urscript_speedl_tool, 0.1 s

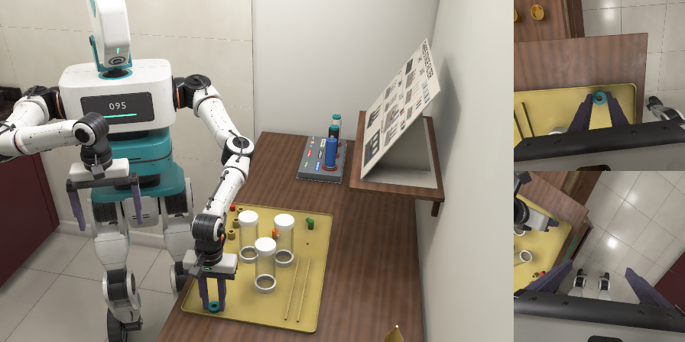R -375 733 947, 0 100 0, -99 0 -17, 128. L -126 965 884, 0 100 0, -99 0 15, 33. Base. Camera 985, -1 53 85, 100 1 0

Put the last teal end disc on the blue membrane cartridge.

speedl(in_tool([0.000, 0.000, 0.000, 0.00, 0.00, 0.00]), a=5) # right
rq_move(0) # right
speedl(in_tool([0.001, -0.003, -0.050, 0.00, 0.00, 0.00]), a=5) # left
rq_move(218) # left
set_base([0.000, 0.000, 0.00])
